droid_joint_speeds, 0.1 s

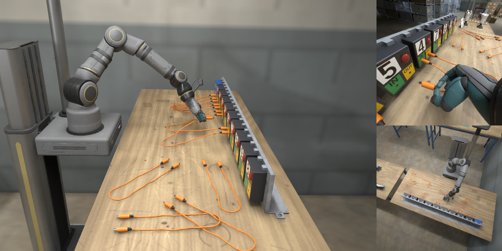R joints -59 40 -47 103 165 -30 -41, 565 83 913, 57 21 -80, 4 -97 -22, 0, tips 15 29 90, 16 44 92, 6 37 57. Torso joints 539. Base. Camera 444 -1153 1422, 3 92 -40, 100 -3 3

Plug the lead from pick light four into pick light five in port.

[0.38, 0.34, 0.41, -0.65, -0.12, -0.34, 0.32, 1.00, 0.000, 0.000, 0.000, 0.004, -0.012, -0.002, 0.000, 0.000, 0.000, 0.001, 0.000, 0.000, 0.00]
